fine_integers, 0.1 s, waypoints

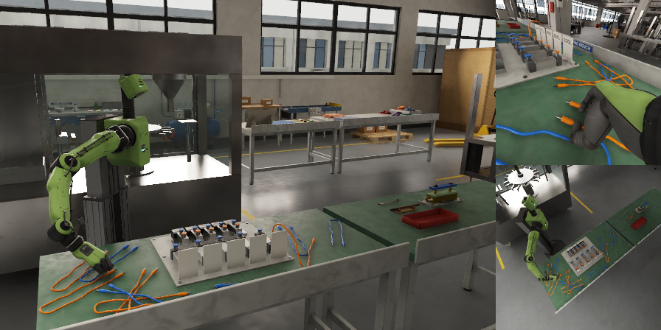R 277 -633 880, 10 43 -90, 96 -28 -3, 9, tips 17 30 106, 18 64 108, 7 44 74, -10 40 66. Base. Camera 1109 -1832 1629, -22 94 -24, 97 23 1
27716,-63286,87961,-22476,-16787,-4931,933,1745,2985,10627,1755,6439,10772,654,4396,7373,-995,4025,6637,0,0,0

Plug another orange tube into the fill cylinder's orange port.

28076,-62600,87166,-22377,-16893,-4917,934,1748,2978,10628,1744,6437,10773,652,4401,7389,-995,3954,6582,21,0,1
